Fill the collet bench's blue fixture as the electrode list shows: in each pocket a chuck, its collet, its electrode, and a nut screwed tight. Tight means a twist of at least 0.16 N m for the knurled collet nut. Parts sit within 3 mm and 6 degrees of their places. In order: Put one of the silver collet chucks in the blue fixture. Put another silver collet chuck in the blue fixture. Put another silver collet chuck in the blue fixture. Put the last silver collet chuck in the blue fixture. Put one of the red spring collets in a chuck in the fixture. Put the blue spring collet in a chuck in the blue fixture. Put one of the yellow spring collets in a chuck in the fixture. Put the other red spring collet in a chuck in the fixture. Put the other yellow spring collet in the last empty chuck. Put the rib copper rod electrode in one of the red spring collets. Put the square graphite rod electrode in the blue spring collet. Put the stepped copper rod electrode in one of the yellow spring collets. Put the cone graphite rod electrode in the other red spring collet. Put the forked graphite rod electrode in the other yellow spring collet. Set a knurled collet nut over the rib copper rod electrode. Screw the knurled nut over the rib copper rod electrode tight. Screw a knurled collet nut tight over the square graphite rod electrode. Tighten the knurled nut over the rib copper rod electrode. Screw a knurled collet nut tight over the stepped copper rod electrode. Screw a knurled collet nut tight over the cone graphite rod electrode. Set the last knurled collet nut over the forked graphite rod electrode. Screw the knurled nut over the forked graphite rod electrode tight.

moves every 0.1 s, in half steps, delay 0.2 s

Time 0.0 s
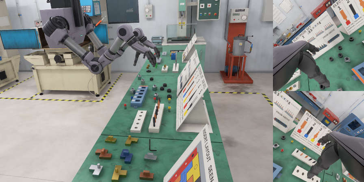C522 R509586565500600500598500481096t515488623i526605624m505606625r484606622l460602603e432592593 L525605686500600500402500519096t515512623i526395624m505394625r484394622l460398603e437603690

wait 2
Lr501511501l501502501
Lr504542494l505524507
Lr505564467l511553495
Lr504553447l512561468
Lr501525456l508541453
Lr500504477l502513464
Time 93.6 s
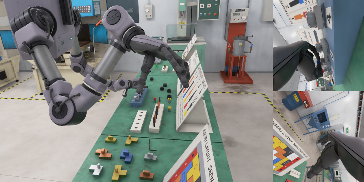C522 R516550379501582442595481475096t515488623i526605624m505606625r484606622l460602603e444577405 L505651644531537587405515527006t515470608i522443609m505455563r488457556l472459551e400591603

Lt500510501i501485500m500501506r500503506l501502505
Lt500506500i501486500r500503506l501503505
L500492500t500501500i500496500m500500506r500502507l500502506
L500478500t500497499i500501500m500500506
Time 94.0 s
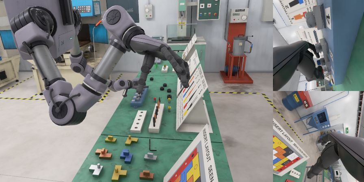C522 R516550379501582442595481475096t515488623i526605624m505606625r484606622l460602603e444577405 L505651644531537587405515527021t515479609i523430609m505456568r489459561l473462555e400591603

L500474500i500503500l500500503
L500476500i500502500r500500502
L500484500
hold
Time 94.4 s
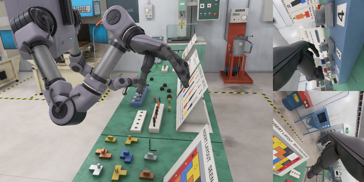C522 R516550379501582442595481475096t515488623i526605624m505606625r484606622l460602603e444577405 L505646644531538587405515527018t515476608i523431609m505456574r489460565l473462559e398590604

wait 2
Lt500501502i500499503m500500502
Lt500507509i501490511m500499514
Lt499520516i502476516m500483538
Lt500529513i503468511m500460547
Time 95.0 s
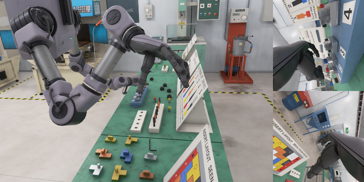C522 R516550379501582442595481475096t515488623i526605624m505606625r484606622l460602603e444577405 L505645644531537587405515527018t515476609i523430611m505456575r489460566l473462559e398589604

Lt500528506i502474503m500447536
Lm500459516
Lm500474502
Lt500504499m500486499
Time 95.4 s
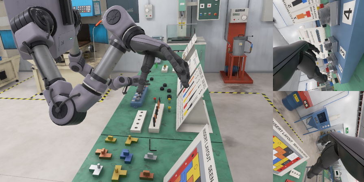C522 R516550379501582442595481475096t515488623i526605624m505606625r484606622l460602603e444577405 L505645644531537587405515527086t515506624i526397625m505413625r489460566l473462559e398589604

hold
Lm500496500
Lt500493501i499505501m500502500
L504494496494500503500t500489501i499509501m500507500
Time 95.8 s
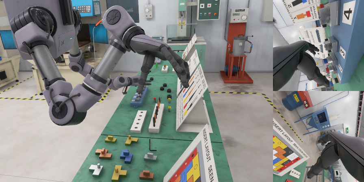C522 R516550379501582442595481475096t515488623i526605624m505606625r484606622l460602603e444577405 L505645644531537587405515527096t515512623i526395624m505394625r489460566l473462559e398589604

L513486490486500506500t500487501i499511501m500510500
L524482479476500510500t500488500i499511500m500511500
L534482466470502513500t500489500i499510500m500511500
L545486452470502513500t500488500i499511500m500511500
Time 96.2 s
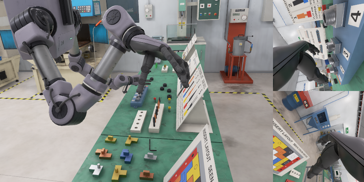C522 R516550379501582442595481475096t515488623i526605624m505606625r484606622l460602603e444577405 L507644643530544584405514526082t515500624i525405625m505402625r489460566l473462559e398590603

L557488443467502513500t500488500i499511500m500511500
L562492438467502513500t500488500i499511500m500511500
L561496436469502514500t500489500i499511500m500511500
L562498435467504516500t500491500i499511500m500512500
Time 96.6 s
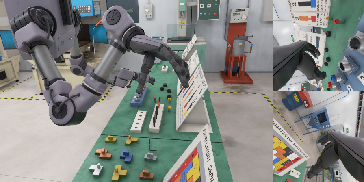C522 R516550379501582442595481475096t515488623i526605624m505606625r484606622l460602603e444577405 L517641632526566571404512525055t515486624i524418625m505415625r489460566l473462559e405595593

L562500435467504513500t500498500i500505500m500510500
L561502439467502513500t500499500i500504500m500505500
L561506439467502516500t500502500i500501500m500500501
L561510442467504516500t500496500i500503500m500501500r500500499
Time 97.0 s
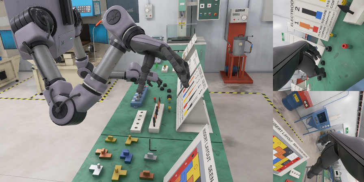C522 R516550379501582442595481475096t515488623i526605624m505606625r484606622l460602603e444577405 L530642617520583553404508525034t515478624i523429625m505429625r489460566l473462559e421597585

L558512445467504513500t500501500i500501500r500499500
L551516452467502513500t500498500r500500501
L544518459466502514500t500494499i500503499m500504499r500500499
L534520472466502514500t500500501i500499500m500501500r500501500
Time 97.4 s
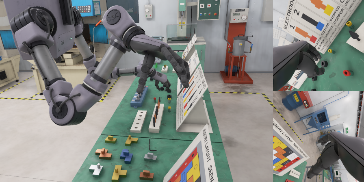C522 R516550379501582442595481475096t515488623i526605624m505606625r484606622l460602603e444577405 L543645604512594531404504526031t515477624i522431625m505430625r489460566l473462559e437594580

L523522483467502513500t500499500i500501500
L514520492473502510500t500502501i500498501r500500501
L507516496479502507500i500499500m500499500
L501508501487500504500
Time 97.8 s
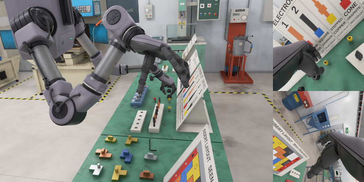C522 R516550379501582442595481475096t515488623i526605624m505606625r484606622l460602603e444577405 L549650597502600507404500527029t515475624i522432625m505432625r489460566l473462559e449589583

hold
hold
hold
hold
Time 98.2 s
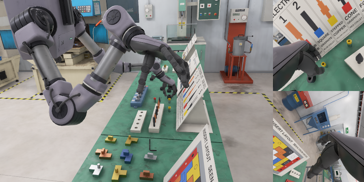C522 R516550379501582442595481475096t515488623i526605624m505606625r484606622l460602603e444577405 L549651597500600500404500527030t515476625i522431625m505431625r489460566l473462559e451587584

L501510499
L501520496t500497500i500501500m500501500
L501526496t500494500i500504500m500505500
L501524499503500500500t500494500
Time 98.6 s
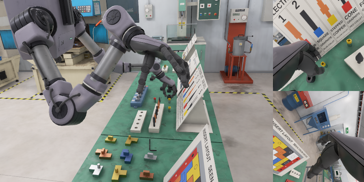C522 R516550379501582442595481475096t515488623i526605624m505606625r484606622l460602603e444577405 L549654597500600500404500527030t515475625i522431625m505431625r489460566l473462559e451587583

L501518501t500494500i500504500m500505500
L500512500t500495500i500504500m500505500
L500506500t500495500i500504500m500505500
Lt500495500i500505500m500505500
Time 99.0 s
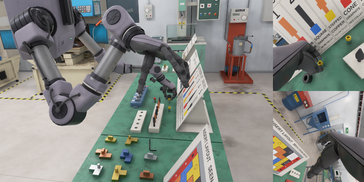C522 R516550379501582442595481475096t515488623i526605624m505606625r484606622l460602603e444577405 L550658597499600501404499527017t515468625i522436625m505437625r489460566l473462559e453586582

Lt500495500i500505500m500505500
Lt500499500i500505500m500505500
Lt500496499i500501500m500501500
Lt501490496i500503498m500502498r500500498l500500499
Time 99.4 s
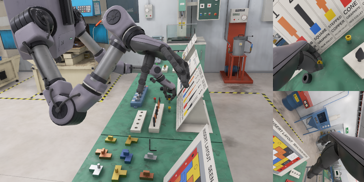C522 R516550379501582442595481475096t515488623i526605624m505606625r484606622l460602603e444577405 L550658597500600501404499527010t515466625i522440626m505442626r489460566l473462559e453586582

Lt502484494i500504498m500504497r500500497l500500497
Lt502484494i499507497m500506496
Lt501486496m500507497r500500497
L500500500t501488496r500500497l500500498
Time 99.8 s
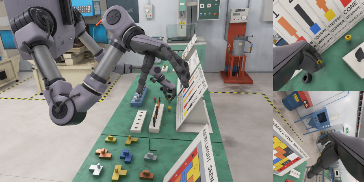C522 R516550379501582442595481475096t515488623i526605624m505606625r484606622l460602603e444577405 L550658597499600501404499527007t515462624i522439625m505441625r489460564l473462557e453586582

L500498500t501487496l500500498
L500484500r500500497l500500498
L496468504l500499498
L480452514r500499497l500499498
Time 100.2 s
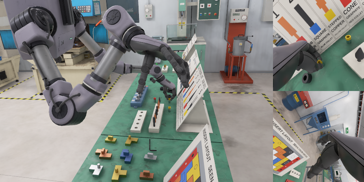C522 R516550379501582442595481475096t515488623i526605624m505606625r484606622l460602603e444577405 L550657596500600501404499527007t515463624i522439625m505442625r489460561l473462555e453587582

L462442524
L439446538r500499498l500499498
L422454550
L410464557r500499498
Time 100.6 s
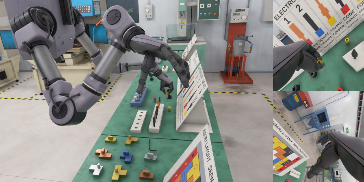C522 R516550379501582443595481475096t515488623i526605624m505606625r484606622l460602603e444577405 L542645601500600501404500527007t515463624i522439625m505442625r488459558l473461553e441590590

L405476558
L404484559r500499499l500499499
L407492559
L414496555497502500500
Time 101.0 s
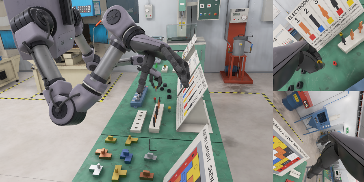C522 R516550379501582443595481475096t515488623i526605624m505606625r484606622l460602603e444577405 L522639614500600502404499527007t515463624i522439625m505442625r488458556l472461551e420587608

L421502548
L434506541
L446510534
L467510521
